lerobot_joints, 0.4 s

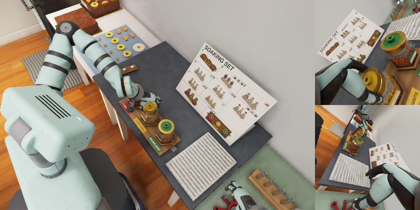R joints 86 109 -71 106 155 -74 -27, 441 -370 1053, 0 0 -100, 51 86 0, 67, tips 13 0 104, 20 79 106, 6 79 106. L joints 117 69 -105 131 77 -64 100, 460 120 966, 0 1 -100, -95 31 0, 63, tips 14 -2 105, 20 -77 106, 5 -77 105. Torso joints 206. Base. Camera 189 -282 1745, 33 42 -84, 81 -59 2
{"right_j1.pos": 85.9, "right_j2.pos": 108.8, "right_j3.pos": -71.4, "right_j4.pos": 105.9, "right_j5.pos": 154.8, "right_j6.pos": -73.8, "right_j7.pos": -27.2, "right_grip.pos": 83, "right_thumb_x.pos": 12.8, "right_thumb_y.pos": -0.2, "right_thumb_z.pos": 104.5, "right_index_x.pos": 19.6, "right_index_y.pos": 78.6, "right_index_z.pos": 105.6, "right_middle_x.pos": 5.6, "right_middle_y.pos": 79.5, "right_middle_z.pos": 105.6, "left_j1.pos": 117.4, "left_j2.pos": 68.6, "left_j3.pos": -104.9, "left_j4.pos": 131.3, "left_j5.pos": 77.1, "left_j6.pos": -63.5, "left_j7.pos": 100.3, "left_grip.pos": 78, "left_thumb_x.pos": 13.7, "left_thumb_y.pos": -1.8, "left_thumb_z.pos": 104.7, "left_index_x.pos": 19.8, "left_index_y.pos": -76.9, "left_index_z.pos": 105.5, "left_middle_x.pos": 5.1, "left_middle_y.pos": -77.1, "left_middle_z.pos": 105.1, "t1.pos": 206.0, "forward.pos": 0.0, "left.pos": 0.0, "turn_left.pos": 0.0}

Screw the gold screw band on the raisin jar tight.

{"right_j1.pos": 86.0, "right_j2.pos": 108.7, "right_j3.pos": -71.4, "right_j4.pos": 105.8, "right_j5.pos": 154.7, "right_j6.pos": -73.9, "right_j7.pos": -27.0, "right_grip.pos": 83, "right_thumb_x.pos": 12.8, "right_thumb_y.pos": -0.3, "right_thumb_z.pos": 104.5, "right_index_x.pos": 19.6, "right_index_y.pos": 78.7, "right_index_z.pos": 105.6, "right_middle_x.pos": 5.5, "right_middle_y.pos": 80.2, "right_middle_z.pos": 105.5, "left_j1.pos": 108.0, "left_j2.pos": 74.5, "left_j3.pos": -98.0, "left_j4.pos": 120.4, "left_j5.pos": 109.2, "left_j6.pos": -40.8, "left_j7.pos": 14.1, "left_grip.pos": 59, "left_thumb_x.pos": 14.0, "left_thumb_y.pos": -25.6, "left_thumb_z.pos": 102.9, "left_index_x.pos": 19.2, "left_index_y.pos": -67.2, "left_index_z.pos": 106.4, "left_middle_x.pos": 5.4, "left_middle_y.pos": -65.6, "left_middle_z.pos": 104.1, "t1.pos": 205.9, "forward.pos": -0.2, "left.pos": -0.1, "turn_left.pos": 0.0}
